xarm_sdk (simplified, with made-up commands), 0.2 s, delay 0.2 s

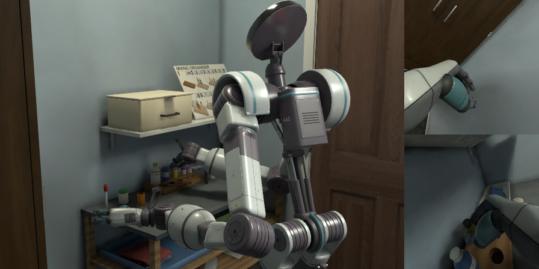R 838 67 106, 73 35 -59, 45 -89 2, 27, tips 21 33 153, 30 80 155, 6 81 155. L 332 614 98, 91 38 -18, 37 -93 -9, 22, tips 21 -37 154, 30 -80 155, 6 -79 155. Base. Camera -1296 1068 718, 86 -47 -19, -48 -88 0
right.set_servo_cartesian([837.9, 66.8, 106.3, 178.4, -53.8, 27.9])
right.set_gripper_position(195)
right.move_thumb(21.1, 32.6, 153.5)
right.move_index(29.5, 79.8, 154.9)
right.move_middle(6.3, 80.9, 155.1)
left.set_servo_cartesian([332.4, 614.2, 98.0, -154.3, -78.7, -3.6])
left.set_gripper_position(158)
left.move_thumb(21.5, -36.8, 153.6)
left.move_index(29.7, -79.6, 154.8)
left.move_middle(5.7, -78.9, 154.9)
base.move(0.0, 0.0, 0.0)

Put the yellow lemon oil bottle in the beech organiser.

right.set_servo_cartesian([837.9, 66.5, 97.9, 178.4, -53.8, 27.9])
right.set_gripper_position(89)
right.move_thumb(22.8, 45.5, 150.6)
right.move_index(29.1, 68.7, 151.9)
right.move_middle(6.5, 78.4, 154.4)
left.set_servo_cartesian([332.6, 614.3, 97.8, -154.3, -78.7, -3.6])
left.move_thumb(21.5, -36.7, 153.7)
left.move_index(29.7, -79.4, 154.9)
left.move_middle(5.7, -78.1, 154.6)
